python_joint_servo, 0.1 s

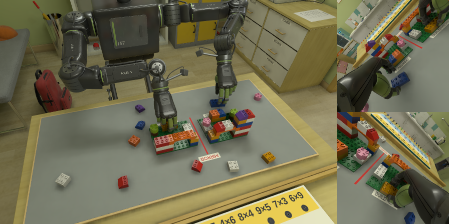R joints 80 9 -83 91 44 -88 80, 523 57 39, 0 1 -100, 100 0 0, 25, tips 15 27 124, 23 67 126, 6 67 125, -11 43 56, -22 42 51. L joints 112 77 -117 121 67 -53 42, 456 307 59, 2 1 -100, -98 20 -1, 48, tips 15 -15 124, 24 -78 125, 6 -79 125, -10 -40 66, -21 -39 59. Torso joints 305. Base. Camera 1051 -123 673, -66 22 -71, 31 95 1
right.servo_j([1.398, 0.151, -1.453, 1.581, 0.765, -1.541, 1.391])
right.gripper.move(0.025)
right.move_thumb(0.015, 0.027, 0.124)
right.move_index(0.023, 0.067, 0.126)
right.move_middle(0.006, 0.067, 0.125)
right.move_ring(-0.011, 0.043, 0.056)
right.move_little(-0.022, 0.042, 0.051)
left.servo_j([1.957, 1.338, -2.036, 2.119, 1.164, -0.920, 0.727])
left.gripper.move(0.048)
left.move_thumb(0.015, -0.015, 0.124)
left.move_index(0.024, -0.078, 0.125)
left.move_middle(0.006, -0.079, 0.125)
left.move_ring(-0.010, -0.040, 0.066)
left.move_little(-0.021, -0.039, 0.059)
torso.move(0.305)
base.move(0.000, 0.000, 0.000)

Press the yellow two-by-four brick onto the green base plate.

right.servo_j([1.400, 0.151, -1.454, 1.583, 0.768, -1.546, 1.389])
right.gripper.move(0.026)
right.move_thumb(0.015, 0.025, 0.124)
right.move_index(0.023, 0.069, 0.126)
right.move_middle(0.006, 0.069, 0.125)
right.move_ring(-0.010, 0.042, 0.056)
left.servo_j([1.930, 1.333, -2.044, 2.117, 1.142, -0.904, 0.741])
left.gripper.move(0.041)
left.move_thumb(0.016, -0.022, 0.124)
left.move_index(0.024, -0.075, 0.125)
left.move_middle(0.006, -0.076, 0.125)
left.move_little(-0.022, -0.039, 0.059)
